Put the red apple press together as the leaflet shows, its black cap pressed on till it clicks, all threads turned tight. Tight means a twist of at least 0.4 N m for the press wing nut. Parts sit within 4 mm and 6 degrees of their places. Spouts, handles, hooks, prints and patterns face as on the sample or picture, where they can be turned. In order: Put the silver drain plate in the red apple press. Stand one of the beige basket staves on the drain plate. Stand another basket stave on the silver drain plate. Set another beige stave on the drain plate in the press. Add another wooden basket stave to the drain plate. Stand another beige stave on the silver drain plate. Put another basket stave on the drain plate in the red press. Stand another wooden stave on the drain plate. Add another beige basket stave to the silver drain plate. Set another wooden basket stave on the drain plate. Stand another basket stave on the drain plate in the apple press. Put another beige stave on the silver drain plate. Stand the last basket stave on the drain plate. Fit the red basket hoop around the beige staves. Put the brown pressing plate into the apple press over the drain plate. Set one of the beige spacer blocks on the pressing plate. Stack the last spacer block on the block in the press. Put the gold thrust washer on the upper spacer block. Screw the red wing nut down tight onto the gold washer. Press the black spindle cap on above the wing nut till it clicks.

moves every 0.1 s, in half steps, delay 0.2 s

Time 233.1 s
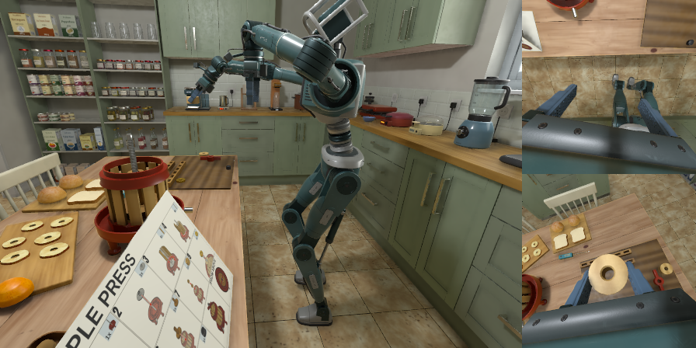C520 R409528560435576500500500600058e499492611 L490522472500600501510499599110e532491413

B525534575
B526535578
B526535578
B525534576
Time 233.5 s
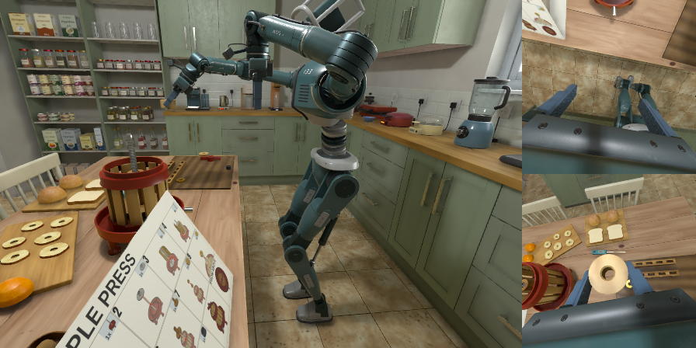C520 R396529508437576486478500598058e474492578 L495522440500600501488499599110e549491392

B524532571
B522529565
B519525556
B516520546
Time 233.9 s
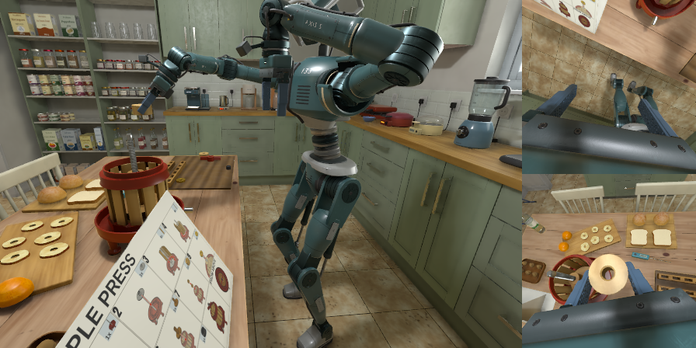C520 R396528456442576473458500591058e456492541 L507522411500600501467499594110e570491375

R502498503498500501500 B512515535
B508510523
B504505511
hold
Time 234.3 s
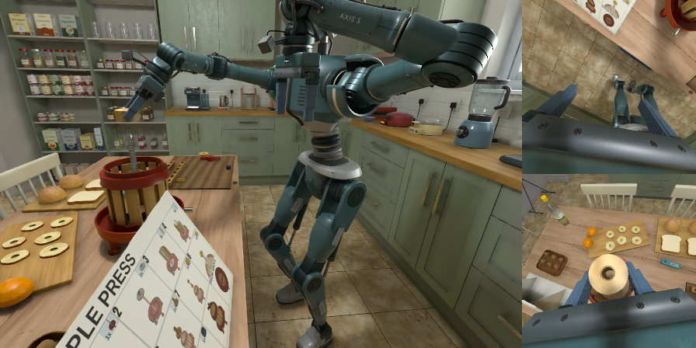C520 R400529430445576466448500585058e451492521 L516522397500600501457499590110e582491369

hold
hold
hold
hold
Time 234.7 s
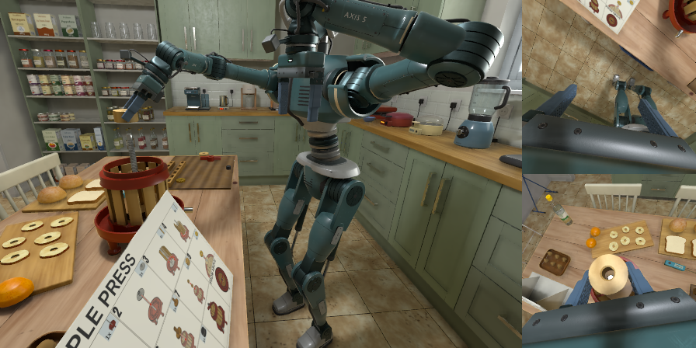C520 R400528429445576466447500585058e450492520 L516522397500600500457499590110e582491369

hold
hold
R503510498
R507520496
R507516496
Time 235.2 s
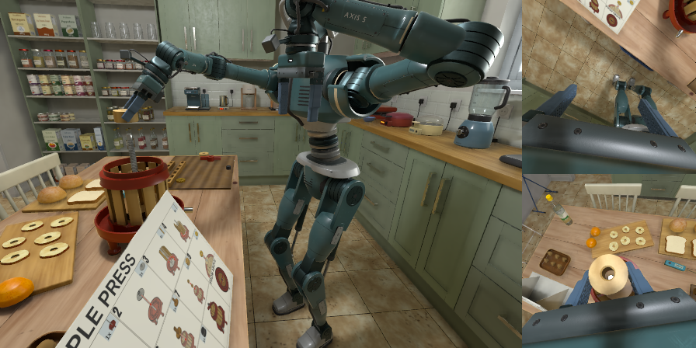C520 R401529429445576466447500585058e450492520 L516522397500600501457499590110e582491368

hold
hold
hold
hold
hold
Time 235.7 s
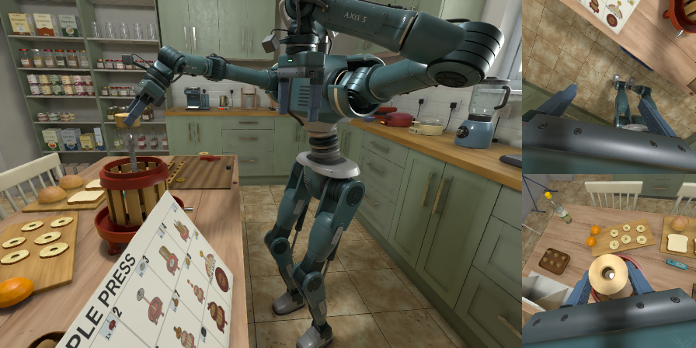C520 R402531428445576466447500585058e450493520 L516522397500600501457499590110e582491368

hold
R501498502
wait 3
R497512499
R496522500
R496528500
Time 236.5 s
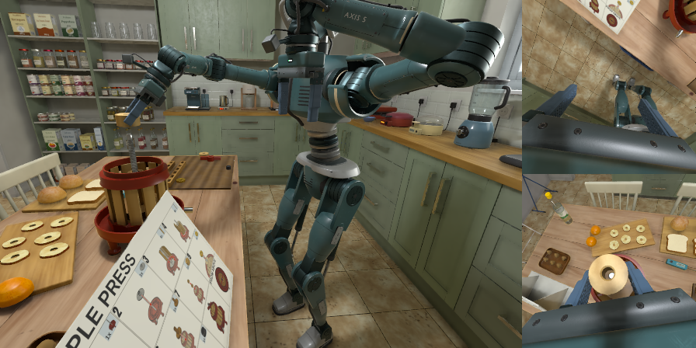C520 R401532428445576466447500585058e450493520 L516522397500600501456499590110e582491368

R497524499
R500522500
R500520500
R500528500
